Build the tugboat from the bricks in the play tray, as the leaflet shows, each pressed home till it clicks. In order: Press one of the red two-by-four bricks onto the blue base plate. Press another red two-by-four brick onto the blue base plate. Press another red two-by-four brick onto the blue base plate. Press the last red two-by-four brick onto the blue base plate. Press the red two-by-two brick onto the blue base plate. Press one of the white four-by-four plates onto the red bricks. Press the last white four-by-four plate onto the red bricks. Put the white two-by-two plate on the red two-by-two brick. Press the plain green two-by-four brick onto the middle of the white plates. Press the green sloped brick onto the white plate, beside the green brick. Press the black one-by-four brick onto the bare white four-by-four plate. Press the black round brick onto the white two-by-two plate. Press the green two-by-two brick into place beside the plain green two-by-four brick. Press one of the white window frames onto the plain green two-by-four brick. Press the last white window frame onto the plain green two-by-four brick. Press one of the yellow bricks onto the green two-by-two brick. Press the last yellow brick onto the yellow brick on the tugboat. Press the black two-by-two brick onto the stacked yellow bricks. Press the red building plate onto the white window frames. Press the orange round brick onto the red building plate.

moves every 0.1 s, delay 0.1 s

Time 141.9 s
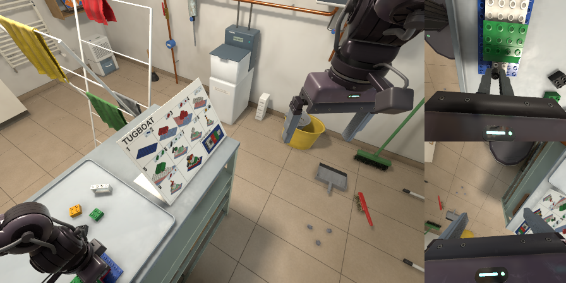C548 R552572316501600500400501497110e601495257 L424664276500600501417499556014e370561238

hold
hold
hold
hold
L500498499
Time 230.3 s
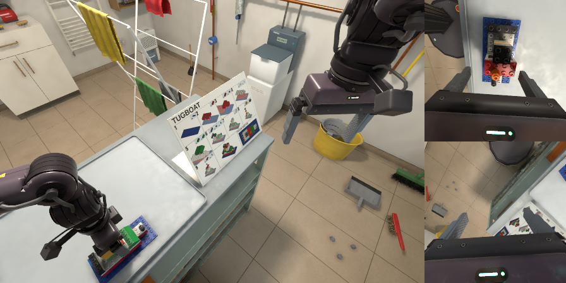C548 R552573316501600500400500497110e601495257 L434649292500600500429500570100e374559257

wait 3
L500498499
L500494499e500494502
L500489499e499494500
L500480499e499495498
L499472499e499493497
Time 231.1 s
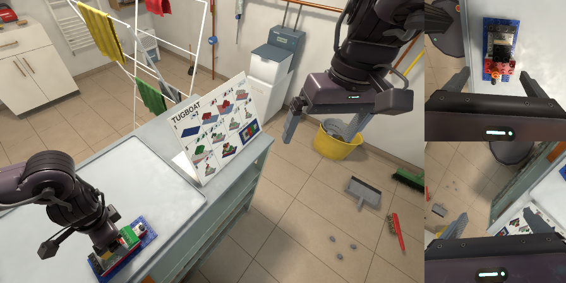C548 R552573316500600500400500497110e601495257 L434646292500600500429500570100e373557256

L496470500e498490496
Re499501502 L494472501e498484494
L493473502e499478494
L486477504e499479490
L477483507e497483483
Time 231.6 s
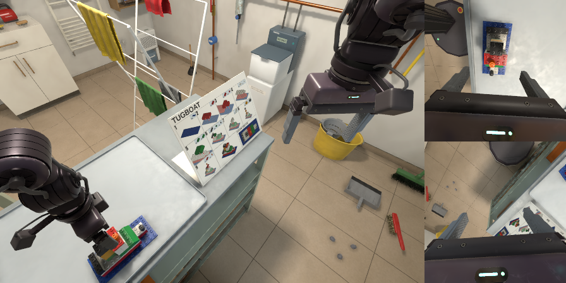C548 R552573316501600500400501497110e601495257 L431631293500600500429500570100e372549253

L473489508e498489483
L475494508e498495487
L479498506e499498491
L486499504e500499496
L493499503e499498498
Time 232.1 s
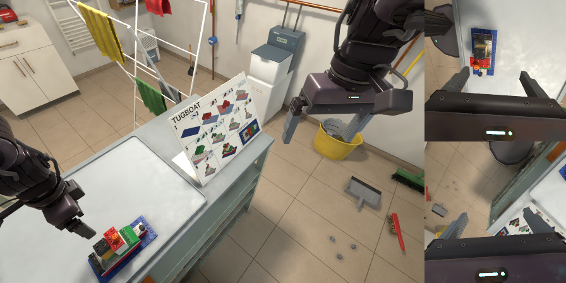C548 R552573316501600500400501497110e601495257 L418626297501600500429501570100e371545244

L498499500
L500499499
hold
hold
hold
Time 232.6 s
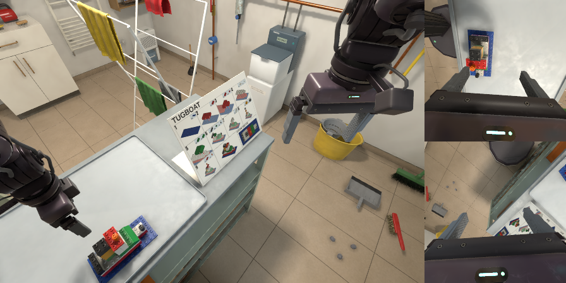C548 R552573316501600500400501497110e601495257 L416626298500600500429500570100e370545243

hold
hold
hold
hold
hold
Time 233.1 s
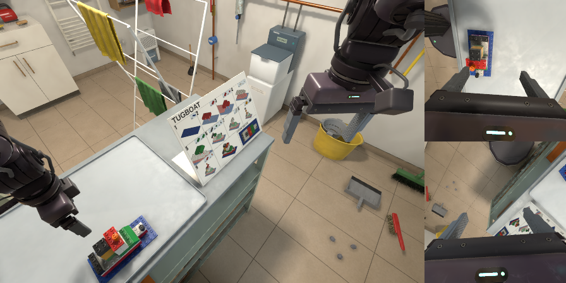C548 R552573316501600500400501497110e601495257 L416626298500600500429500570100e371545243

done
